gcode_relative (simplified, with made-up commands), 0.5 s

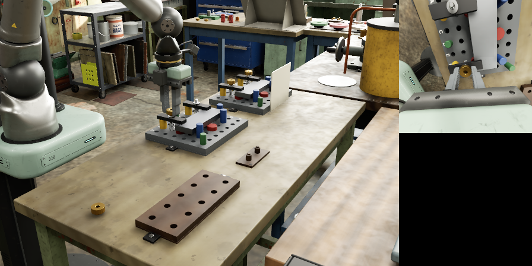R 395 183 81, 0 0 -100, 100 -10 0, 26. Base. Camera 1055 -666 483, -51 76 -40, 83 55 -2

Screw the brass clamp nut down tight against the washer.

G91 G1 X-0.7 Y0.1 Z-0.3 A0.0 B0.1 C-60.1 S0.0
